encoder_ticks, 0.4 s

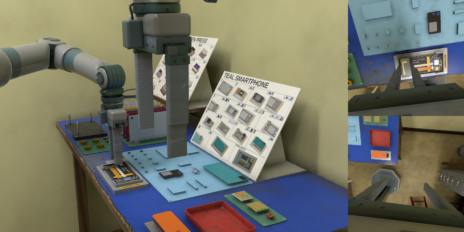R joints -11 123 35 127 -52 85 -131, 389 -349 1119, 0 0 -100, 0 -100 0, 128. L joints 95 62 -103 131 85 -81 74, 453 301 844, 1 0 -100, 8 -100 0, 30. Torso joints 628. Base. Camera 219 -871 1285, 33 91 -25, 94 -35 -2
1922,3453,2442,3492,1459,3019,556,128,3124,2750,875,3539,3016,1123,2888,30,628,0,0,2048

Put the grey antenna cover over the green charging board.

1922,3453,2442,3492,1459,3018,557,128,3114,2752,870,3547,3005,1125,2896,29,628,0,0,2048
